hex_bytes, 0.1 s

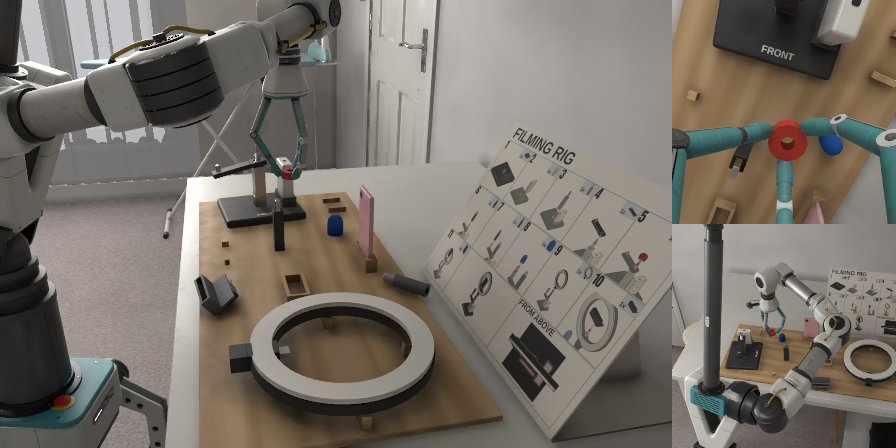R -91 335 1060, 1 100 0, 100 -1 9, 30, tips 0 -18 198, 20 12 199, -19 12 199. Base. Camera 476, 0 39 92, 100 0 0

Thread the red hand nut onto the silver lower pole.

8DD7C478D80C80266BE98800800800800800800800800800800800800
